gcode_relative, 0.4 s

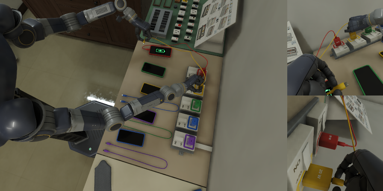R 808 -253 93, 73 -56 -39, 65 74 17, 6, tips 12 33 105, 18 62 108, 7 45 64, -10 42 56, -22 41 51. L 633 140 142, -4 -42 -91, -73 63 -26, 3, tips 20 -33 107, 19 -55 108, 7 -46 62, -10 -43 56, -22 -42 51. Base. Camera 374 -459 920, 12 34 -93, 90 -42 -4

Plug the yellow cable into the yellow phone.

T1 G91 G1 X2.9 Y2.7 Z17.3 A-5.2 B5.2 C0.2 S5.1
T1 M100 (thumb) 2.7 4.9 0.3
T1 M100 (index) 0.0 -4.3 0.0
T1 M100 (middle) -1.0 -1.0 6.4
T1 M100 (ring) 0.1 -0.6 6.9
T1 M100 (little) 0.1 -1.4 4.6
T2 G91 G1 X0.1 Y-0.4 Z0.0 A0.0 B0.0 C0.0 S0.0
T2 M100 (thumb) -1.3 -0.3 0.8
